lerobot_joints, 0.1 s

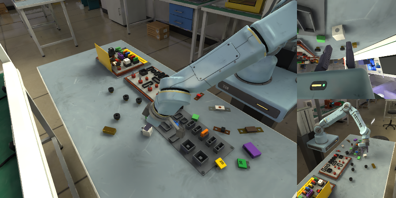R joints -34 56 -49 95 22 34 29, 663 -28 62, 26 -38 -89, 83 56 1, 38. Torso joints 490. Base. Camera 871 320 533, -41 -64 -65, -81 58 -6
{"j1.pos": -34.4, "j2.pos": 56.4, "j3.pos": -48.7, "j4.pos": 94.6, "j5.pos": 22.1, "j6.pos": 33.9, "j7.pos": 29.0, "grip.pos": 53, "t1.pos": 490.1, "forward.pos": 0.0, "left.pos": 0.0, "turn_left.pos": 0.0}

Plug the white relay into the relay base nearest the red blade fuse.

{"j1.pos": -34.4, "j2.pos": 56.5, "j3.pos": -48.7, "j4.pos": 94.6, "j5.pos": 22.1, "j6.pos": 33.8, "j7.pos": 29.1, "grip.pos": 53, "t1.pos": 490.1, "forward.pos": 0.0, "left.pos": 0.2, "turn_left.pos": 0.0}
